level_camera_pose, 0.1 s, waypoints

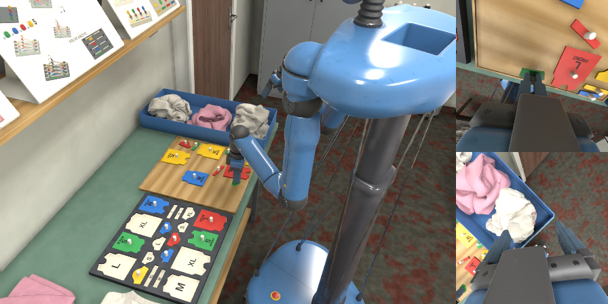R 238 878 1603, -26 91 34, 80 0 60, 94. L 63 1037 1150, 0 100 0, 18 0 98, 11. Base. Camera 1105, 2 62 79, 100 -2 0
R560720651474591534580500560094 L516759538500600500518500598011 B500500500

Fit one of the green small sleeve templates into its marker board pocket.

R560719651475591533580500560094 L501757523500600500518500598000
